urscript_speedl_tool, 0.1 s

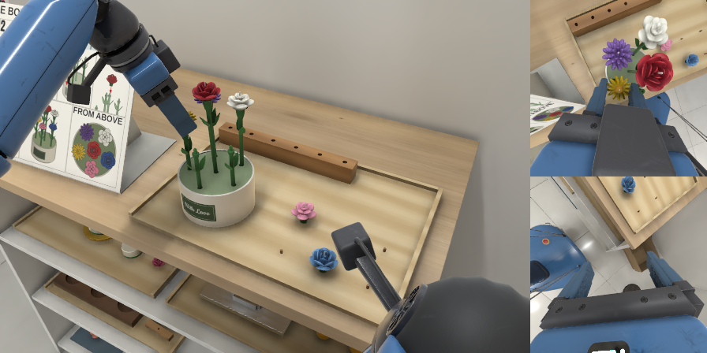R 110 391 215, 6 88 48, 79 -34 51, 94. L -134 355 590, 36 91 20, 48 1 -88, 40. Base. Camera 1375, 0 62 78, 100 1 0

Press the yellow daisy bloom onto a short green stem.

speedl(in_tool([0.000, 0.000, 0.000, 0.00, 0.00, 0.00]), a=5) # right
rq_move(0) # right
speedl(in_tool([-0.019, -0.001, 0.047, 0.00, 0.00, 0.00]), a=5) # left
rq_move(172) # left
set_base([0.000, 0.000, 0.00])
